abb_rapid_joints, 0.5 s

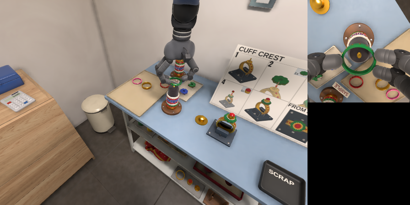R joints 125 15 -107 112 -70 29 74, 630 70 172, 0 1 -100, -40 92 1, 47, tips 0 -37 161, 15 32 159, -15 34 161. Torso joints 513. Camera 134 20 531, 68 20 -71, 28 -96 0
MoveAbsJ [125.2,15.0,-106.8,111.9,-70.0,28.8,73.6], vmax, fine, tool0;
g_MoveTo 47.0;
Set_thumb [0.0,-36.6,160.7];
Set_index [15.2,32.3,159.5];
Set_middle [-15.2,33.6,160.7];
Set_torso [513.0];

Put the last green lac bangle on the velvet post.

MoveAbsJ [124.1,13.9,-107.6,114.1,-69.8,23.3,76.7], vmax, fine, tool0;
g_MoveTo 32.0;
Set_thumb [0.0,-24.5,155.6];
Set_index [15.2,23.3,155.6];
Set_middle [-15.2,23.7,157.7];
